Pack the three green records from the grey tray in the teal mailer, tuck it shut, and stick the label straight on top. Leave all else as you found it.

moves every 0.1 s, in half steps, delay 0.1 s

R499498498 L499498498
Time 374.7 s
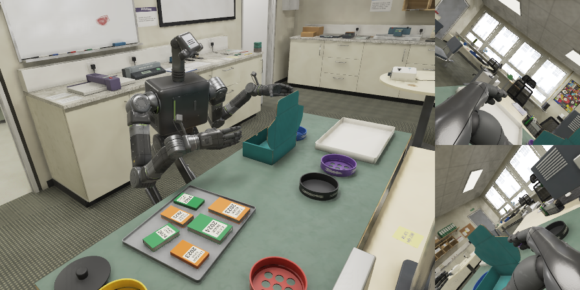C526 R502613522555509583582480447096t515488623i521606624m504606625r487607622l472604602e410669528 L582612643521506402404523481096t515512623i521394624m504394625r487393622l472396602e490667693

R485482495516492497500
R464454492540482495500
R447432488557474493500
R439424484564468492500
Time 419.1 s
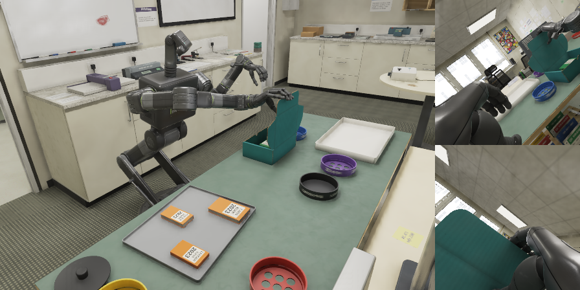C526 R567600551572537442529407477070t515503625i521588626m504587626r487588622l472591609e461586540 L560611704529582450458557571045t515483624i521423625m504423625r488422622l472420609e490645744

R493504504492500491500t500503500l501500500
R493506504492500491500t500504500i500496500m500496500r500496500
R494506502494500490500i500501500
R494506502492500488500t500504500m500496500r500496500e507506508
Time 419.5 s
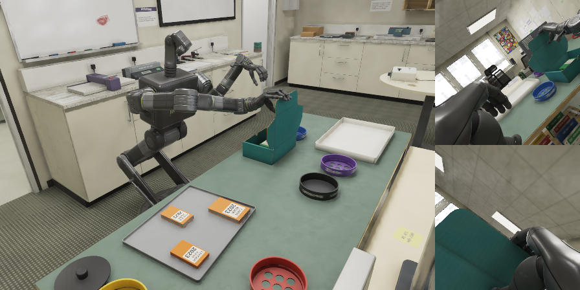C526 R566600552575529440523404482065t515505625i521586626m504583626r487584622l473592608e462588540 L560611704529582450458557571045t515483624i521423625m504423625r488422622l472420609e490645744

R494508502492500488500t500504500l500499500
R496508501491500489500t500504500i500501500m500496500r500496500l500499500
R494510500492500491500r501500500
R496512501492500491500t500507500m500496500
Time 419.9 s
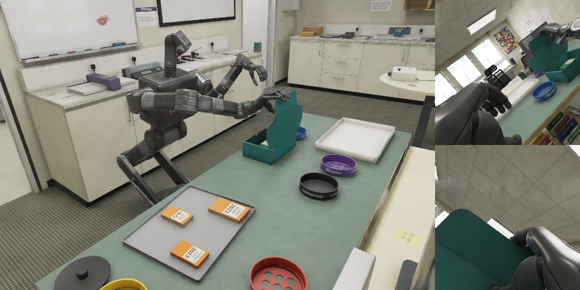C526 R565600552576521439517402487063t515506625i521589625m504580626r487582622l473593608e463589541 L560611704529582450459558571045t515483624i521423625m504423625r488422622l472420609e490645744

R497514500494500490500t500503500i500498500m500499499r500499500l500498501
R497514500494500490500t501518499i500490500m500495499l500497501
R497516500494500490500t502532495i499482500m500492498r500496500
R496516501494500490500t503539492i499478499m500490498r500495500l500498501e508528503
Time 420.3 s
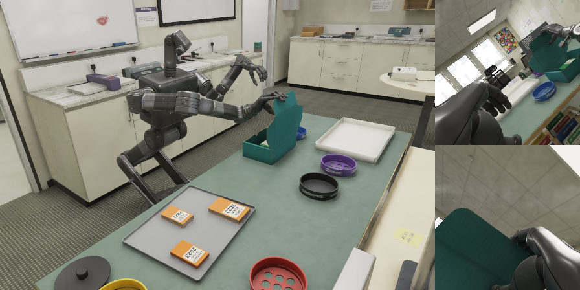C526 R564601553578512438510401493048t516519624i521587625m504576625r487582622l473593608e464592541 L560611705529582450459558570045t515483624i521423625m504423625r488422622l472420609e490645744

R491520505t502528492r500495500l500494502e503536497
R482524510t501517493i500478497m500489498r500496500e498540491
R476524515500502500500t500501500i500485498m500494500r500498500l499497501e496532493
R473524518t498484506i500494500m500502502r500498500l499494501e496530493
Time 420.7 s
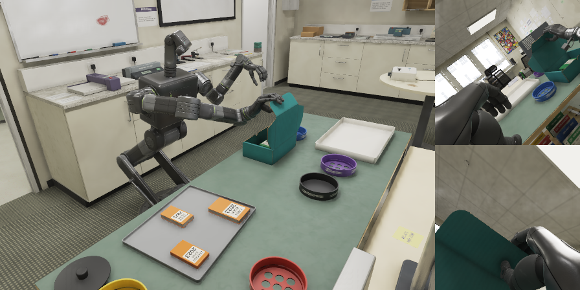C526 R561604556578509438507400494006t518547616i521571624m504566623r488577622l473588609e463598540 L560611705529582450459558570045t515483624i521423625m504423625r488422622l472420609e490645744

R475522517503500503500t497467508i500509501m500513502r500504500l500493500e496522493
R475524514507500508500t498479506i501502502m500506502r500496500l501488500e494524490
R475524514510500512500t499483503i501505501m500508501r500501500l500495500e492520491
R478524514512500516500t500488501i501508500m500509500r500506500l500499500e495514494
